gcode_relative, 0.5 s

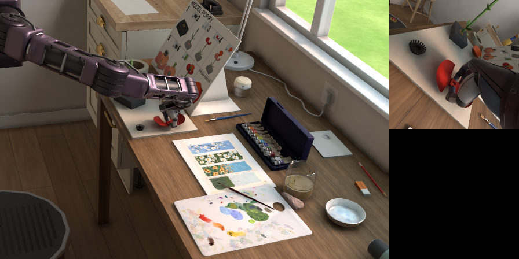R 549 -216 9, 10 1 -99, -9 100 0, 6, tips 14 25 90, 15 51 91, 5 37 59, -8 34 53, -18 33 48. Base. Camera -87 -1754 992, 37 78 -51, 92 -37 10

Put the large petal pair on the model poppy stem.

G91 G1 X-2.2 Y5.6 Z58.3 A-0.1 B0.1 C-13.3 S0.0
M100 (thumb) 0.4 0.9 0.1
M100 (index) 0.2 -2.7 0.3
M100 (middle) 0.1 0.1 -3.3
M100 (ring) 0.1 -0.1 -2.5
M100 (little) -0.4 0.1 -2.7
